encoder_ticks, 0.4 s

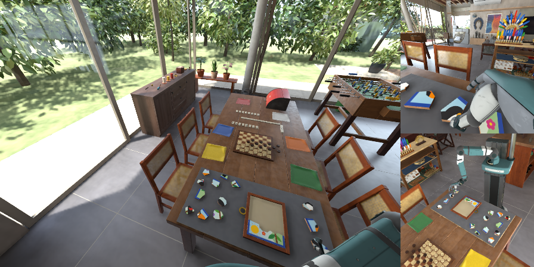R joints 62 72 116 -61 53, 328 -425 822, 62 -14 -77, -20 -98 1, 50, tips 15 2 124, 15 91 126, 6 44 74. Torso joints 778. Base. Camera 26 182 1744, 79 9 -61, 11 -99 0
2752,2872,3365,1358,2655,50,15,2,124,15,91,126,6,44,74,778,0,0,2048

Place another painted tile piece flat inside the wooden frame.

2738,2906,3318,1373,2648,50,15,2,124,15,91,126,6,44,73,778,0,0,2048
